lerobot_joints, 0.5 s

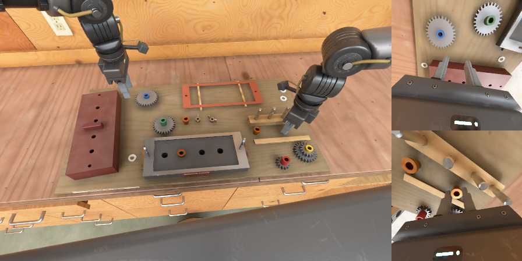R joints 109 57 -126 123 -68 -2 -67, 412 -382 49, 0 0 -100, 65 -76 0, 26. L joints 111 12 -118 83 -69 23 -113, 588 142 144, 0 0 -100, -100 5 0, 38. Torso joints 801. Base. Head -9 57. Camera 120 -12 563, 54 -9 -84, -16 -99 0
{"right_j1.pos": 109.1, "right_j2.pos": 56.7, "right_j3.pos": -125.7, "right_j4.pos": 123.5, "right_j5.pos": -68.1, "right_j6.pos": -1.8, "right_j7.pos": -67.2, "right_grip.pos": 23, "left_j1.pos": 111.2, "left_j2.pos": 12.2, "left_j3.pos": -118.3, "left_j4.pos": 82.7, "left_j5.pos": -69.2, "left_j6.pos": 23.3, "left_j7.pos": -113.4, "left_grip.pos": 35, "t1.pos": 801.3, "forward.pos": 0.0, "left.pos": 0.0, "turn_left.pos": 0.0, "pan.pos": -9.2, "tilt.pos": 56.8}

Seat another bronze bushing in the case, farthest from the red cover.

{"right_j1.pos": 111.0, "right_j2.pos": 56.8, "right_j3.pos": -125.0, "right_j4.pos": 124.4, "right_j5.pos": -69.6, "right_j6.pos": -0.1, "right_j7.pos": -66.3, "right_grip.pos": 0, "left_j1.pos": 111.2, "left_j2.pos": 12.3, "left_j3.pos": -118.2, "left_j4.pos": 82.9, "left_j5.pos": -69.2, "left_j6.pos": 23.2, "left_j7.pos": -113.4, "left_grip.pos": 35, "t1.pos": 801.3, "forward.pos": 0.0, "left.pos": 0.0, "turn_left.pos": 0.0, "pan.pos": -9.2, "tilt.pos": 56.7}
